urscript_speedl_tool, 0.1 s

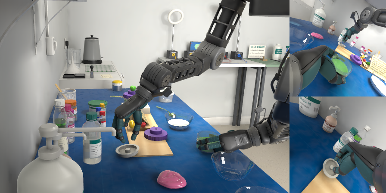R -42 373 901, 0 100 0, -92 0 -39, 21, tips 15 29 125, 24 65 126, 6 65 125, -10 40 66. L 238 408 965, -59 46 67, 75 2 66, 71, tips 15 -6 124, 24 -91 125, 6 -91 125, -10 -43 56. Base. Camera 433, 1 25 97, 100 -3 0

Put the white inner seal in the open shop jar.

speedl(in_tool([-0.002, 0.016, 0.054, 0.34, 0.06, 0.00]), a=5) # right
rq_move(199) # right
set_thumb([0.000, 0.000, 0.000]) # right
set_index([0.000, 0.000, 0.000]) # right
set_middle([0.000, 0.000, 0.000]) # right
set_ring([0.000, 0.000, 0.000]) # right
speedl(in_tool([0.000, 0.000, 0.000, 0.00, 0.00, 0.00]), a=5) # left
rq_move(107) # left
set_thumb([0.000, 0.000, 0.000]) # left
set_index([0.000, 0.000, 0.000]) # left
set_middle([0.000, 0.000, 0.000]) # left
set_ring([0.000, 0.000, 0.000]) # left
set_base([0.000, 0.000, 0.00])
